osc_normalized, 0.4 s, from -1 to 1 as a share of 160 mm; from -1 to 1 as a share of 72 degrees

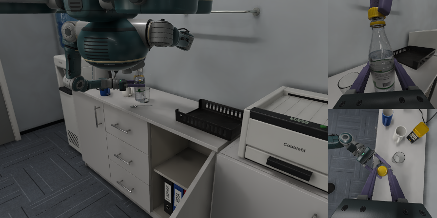R 349 45 1084, 15 33 -93, 90 -43 0, 31. L 359 35 964, 49 -87 -7, -87 -49 0, 59. Camera -889 -497 1357, 88 28 -38, 30 -95 0

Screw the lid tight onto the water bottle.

[0.001, -0.002, -0.020, 0.000, 0.000, 0.000, 0.36, 0.000, 0.000, 0.000, 0.000, 0.000, 0.000, -0.43]
